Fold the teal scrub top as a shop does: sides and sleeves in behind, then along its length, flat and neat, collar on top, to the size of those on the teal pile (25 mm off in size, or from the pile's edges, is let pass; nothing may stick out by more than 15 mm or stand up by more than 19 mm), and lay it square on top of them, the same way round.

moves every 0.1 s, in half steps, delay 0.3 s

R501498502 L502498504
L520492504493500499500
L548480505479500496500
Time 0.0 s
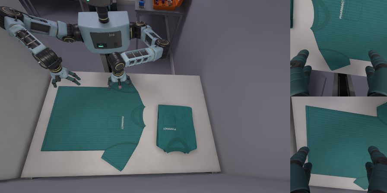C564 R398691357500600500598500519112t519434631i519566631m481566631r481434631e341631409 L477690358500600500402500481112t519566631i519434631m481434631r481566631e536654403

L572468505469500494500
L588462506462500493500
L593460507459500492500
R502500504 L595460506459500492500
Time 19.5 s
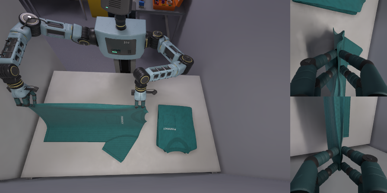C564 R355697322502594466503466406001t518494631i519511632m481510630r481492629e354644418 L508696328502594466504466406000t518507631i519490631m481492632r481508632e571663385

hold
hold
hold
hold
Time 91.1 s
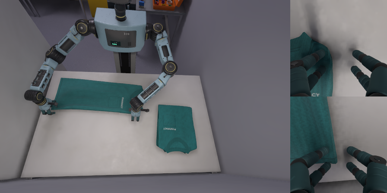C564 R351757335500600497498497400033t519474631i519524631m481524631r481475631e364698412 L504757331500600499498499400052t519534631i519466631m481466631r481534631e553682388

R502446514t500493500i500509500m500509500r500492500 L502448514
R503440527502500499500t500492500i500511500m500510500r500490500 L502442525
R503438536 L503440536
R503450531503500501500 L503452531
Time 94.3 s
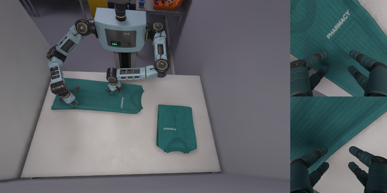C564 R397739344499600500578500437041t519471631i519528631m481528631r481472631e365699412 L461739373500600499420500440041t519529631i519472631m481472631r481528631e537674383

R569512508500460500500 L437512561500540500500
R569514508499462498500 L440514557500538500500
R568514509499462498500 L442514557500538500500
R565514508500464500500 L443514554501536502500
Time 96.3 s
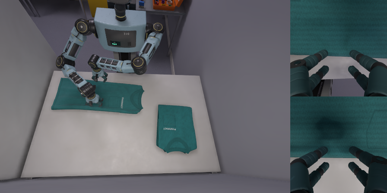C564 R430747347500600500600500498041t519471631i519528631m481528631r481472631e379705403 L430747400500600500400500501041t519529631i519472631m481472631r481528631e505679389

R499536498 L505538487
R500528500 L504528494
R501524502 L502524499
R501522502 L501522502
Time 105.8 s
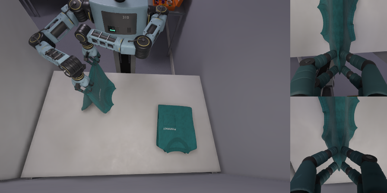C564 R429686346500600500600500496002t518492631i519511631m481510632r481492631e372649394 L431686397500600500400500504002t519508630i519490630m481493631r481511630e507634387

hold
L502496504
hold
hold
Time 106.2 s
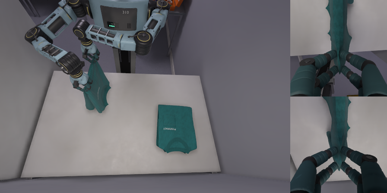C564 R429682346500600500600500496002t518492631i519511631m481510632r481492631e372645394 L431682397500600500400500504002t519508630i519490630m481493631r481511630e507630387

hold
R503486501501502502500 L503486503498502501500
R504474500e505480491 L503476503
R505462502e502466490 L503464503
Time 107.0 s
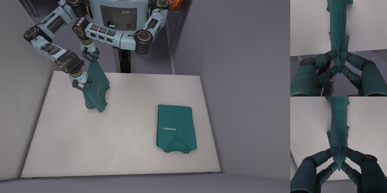C564 R429678346500600500600500496002t518492631i519511631m481510632r481492631e372641393 L431678397500600500400500505002t519508630i519490630m481493631r481511630e507628387

R503448503e500452496 L502448504e500458504
R503452503e501458497 L503452503e498462505
R502458504e501464497 L503460503e498466505
R502472504 L503472503
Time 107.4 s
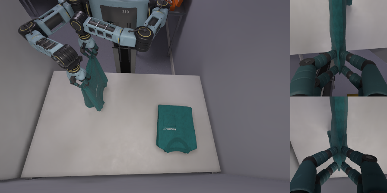C564 R429670346500600500600500496002t518492631i519511631m481510632r481492631e372633392 L431670397500600499400500505002t519508630i519490630m481493631r481511630e507622387

R502484504
hold
hold
hold
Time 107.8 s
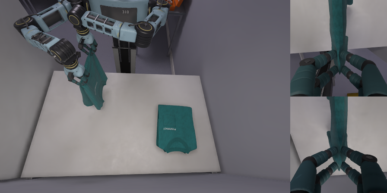C564 R429664346500600500600500495002t518492631i519511631m481510632r481492631e372628392 L431664397500600500400500505002t519508630i519490630m481493631r481511630e507617388

hold
hold
hold
hold
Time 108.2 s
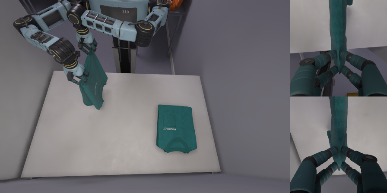C564 R429663346500600500600500495002t518492631i519511631m481510632r481492631e372628392 L431663397500600500400500505002t519508630i519490630m481493631r481511630e507617388

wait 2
R503498501 L503498503
R506496499499506498500 L515496500499506498500
R510492498498512496500 L529494496500512496500
R513490494498516495500 L542492492499516494500
R515490493499520494500 L551490491499520492500e532484492
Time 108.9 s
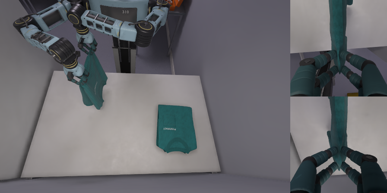C564 R429663346500600500600500495002t518492631i519511631m481510632r481492631e372628392 L432663397500600500400500505002t519508630i519490630m481493631r481511630e507617388

R516490493499522492500 L556490488499522492500e539472494
R516490493499524492500 L557488485499522492500e541472495
R518490492496524491500 L560488482498524490500
R517490490496526491500 L563488479498526490500
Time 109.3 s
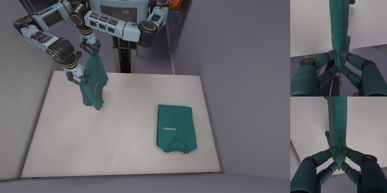C564 R431662344503600500599497485002t518492631i519511631m481510632r481492631e373628391 L439662395504600499401504516002t519508630i519490630m481493631r481511630e512615386

R519490489496526491500 L566490477497526488500
R521490488498528490500 L567492474497526488500e549484496
R523492488496528491500 L569494469495528489500e553472500
R522492486495528489500 L570494466495528489500e554472502
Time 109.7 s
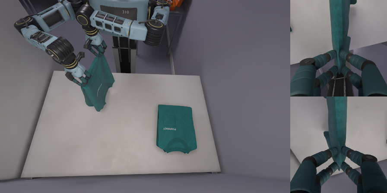C564 R434661342508600497595491471002t518492631i519511631m481510632r481492631e373628391 L449661392508600497405509529002t519508630i519490630m481493631r481511630e520612385

R524494485495528489500 L571494462495528489500
R525496482495530489500 L572494459495528489500
R528496479493530490500 L571496453495528489500e553480507
R529496476493530490500 L571496448493530490500e555476510
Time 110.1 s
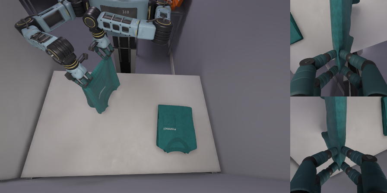C564 R437660339513599493589485457002t518492630i519511631m481510632r481493631e374628390 L460660386513599493411515543002t520508629i519490630m481493631r481511630e529608385

R530496474491528491500r500537470 L571496444492530488500e558480511
R532496473491528491500 L572496441492530488500r500463473
R533496470491528491500 L572496440491528489500
R532496468491530489500 L572498435491528491500
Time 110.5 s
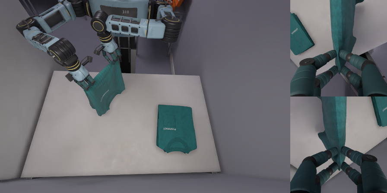C564 R442659335517598488580479444002t517492630i519511631m481510632r481493631e376629389 L471660377517598487420522556001t520507629i519490630m481493631r481511630e538606387

R533498466491530489500 L570498431491528491500
R533498466490530491500 L571496429491530491500
R535498465490528491500 L570496427489530490500
R535496465488528492500 L568496426487530490500
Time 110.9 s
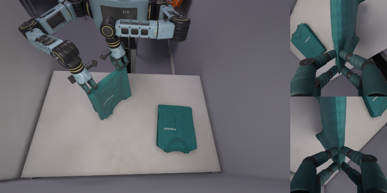C564 R447659330520596480568472433002t517493630i519511631m481510632r481493631e379629387 L482659366520596480431528567001t520507629i519490630m481493631r481511630e547606388

R535496465488530492500 L565498425488528492500
R533496466488530492500 L564498423488530492500
R534498467488530492500e528496485 L563498421488530492500
R532498468488530492500e531492486 L561498420488530492500
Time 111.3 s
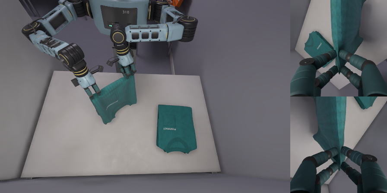C564 R452659323520594472555465424002t517493630i519511631m481510632r481493630e384629385 L493659354520594471445535576001t520507629i519490630m481493631r481511630e556607390

R533498470486530493500 L559498421486530493500
R532498473486532493500 L555498423486530493500
R532498473487532495500 L553498424487532495500
R532498475487532495500 L551498423487532495500
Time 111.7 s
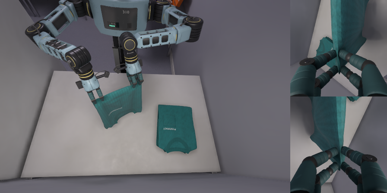C564 R458659317518591462541458419002t517493630i519511631m481510632r481493630e388628383 L503659340519591462459542581001t520507629i519490630m481493631r481511630e563609393

R531498475487530495500 L549498423485530496500
R531498475487530495500 L544498423486530498500
R531498475486530498500 L541498425486530498500
R531498477486530498500 L539496426486530498500
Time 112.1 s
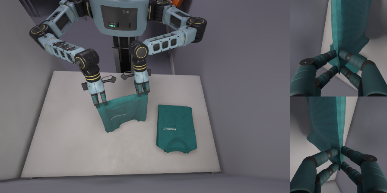C564 R463659312513588454525452416002t517493630i519510631m481510632r481493630e394628381 L512659327514588454475548584001t520507629i519490630m481493631r481510630e568611395

R530498478487528499500 L537498426486530498500
R530498480488528499500 L536498429487528499500
R530500480488526499500 L533496431487528499500
R529500481488526499500 L529496432487526499500
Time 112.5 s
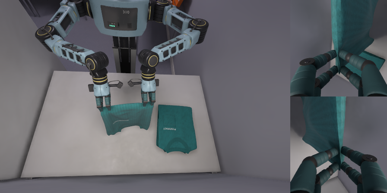C564 R468659307506584446510446417002t517493630i519510631m481510632r481493630e401627379 L519659314507584446490554583001t520507629i519490630m481493631r481510630e571614396

R527498481487526499500 L525496434487526501500
R527498481487524501500r500536471 L522496437487524501500
R525498482489524500500 L521498440487524501500
R523498483489522500500 L519498444489522500500
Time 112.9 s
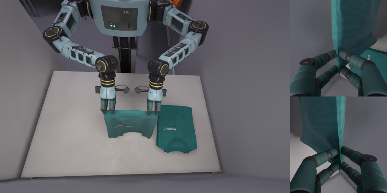C564 R473659303498580441498441420001t517493630i519510631m481510632r481494630e410627378 L524659302499580441502559580001t520507629i519490630m481493631r481510630e571617396

R521498484491520500500 L516498447490520502500
R522498486491520500500 L513496450490520502500
R520498487492518501500 L511496456490518502500
R517498488492516501500 L509498461492516501500
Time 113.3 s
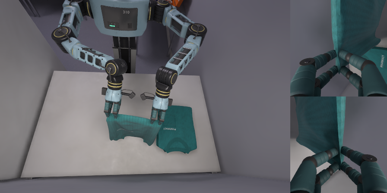C564 R477659300490577437488436424001t517493630i519510631m481510632r481494630e420626378 L528659292490577437512564576000t520507629i519490630m481493631r481510630e570620395

L506496475
R504498498496506500500 L501498488
R499498503
hold
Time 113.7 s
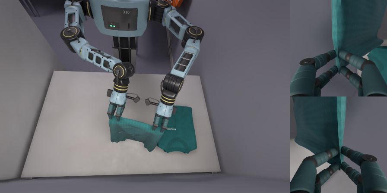C564 R480659297483575436482434427001t517493630i519510631m481510632r481494630e428626379 L530659285484575435518567572000t520507629i519490630m481493631r481510630e567622392

hold
hold
hold
hold
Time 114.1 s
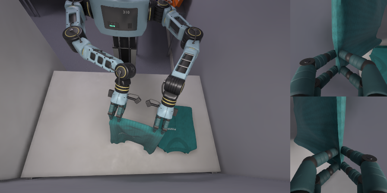C564 R480659297483574435481433428001t517493630i519510631m481510632r481494630e429626380 L530659284483574435518567572000t520507629i519490630m481493631r481510630e567622392

R494500505 L494496505
R492500506
hold
hold
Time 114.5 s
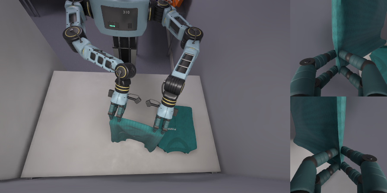C564 R481659297483574435481433428001t517493630i519510631m481510632r481494630e429626380 L530659284483574435518567572000t520507629i519490630m481493631r481510630e567622392

hold
hold
hold
hold
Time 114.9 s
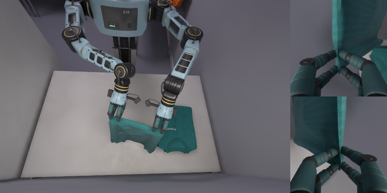C564 R480659297483574435481433428001t517493630i519510631m481510632r481494630e428626379 L529658284483574435518567572000t520507629i519490630m481493631r481510630e566622392

hold
hold
hold
hold
